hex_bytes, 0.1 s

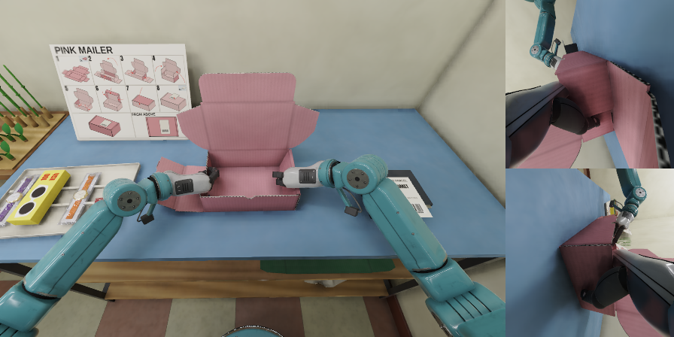R 108 477 365, -5 77 63, -100 -4 -4, 18, tips 13 36 122, 20 70 124, 3 67 123. L -129 460 372, 15 51 85, -99 8 12, 0, tips 16 -40 124, 22 -51 125, 5 -52 125. Base. Head 0 50. Camera 503, 0 76 65, 100 0 0

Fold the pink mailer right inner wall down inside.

7ED7FD7E17EC7FF804F8E800800800800800800800800800800800800800800800FFF800800800800800800800800800800800800800800
